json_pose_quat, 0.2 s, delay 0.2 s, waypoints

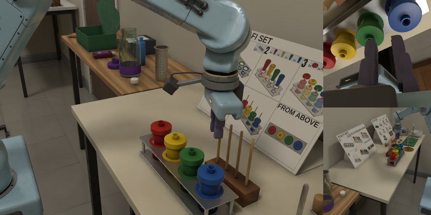R 517 -304 175, 0 0 -100, -35 -94 0, 16. Camera 155 -761 496, 42 80 -44, 89 -46 1
{"arm": {"position": [0.517, -0.304, 0.175], "rotation": [0.002, 0.984, -0.176, -0.001], "gripper": 0.016}}

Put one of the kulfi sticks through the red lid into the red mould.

{"arm": {"position": [0.554, -0.266, 0.187], "rotation": [0.002, 0.949, -0.314, -0.001]}}
